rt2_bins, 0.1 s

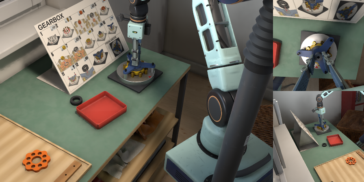R 581 -111 93, 0 0 -100, 61 -79 0, 27. Base. Camera -346 660 903, 59 -50 -63, -62 -78 4

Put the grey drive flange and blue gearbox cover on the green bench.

0 128 128 130 128 128 128 255 128 128 128
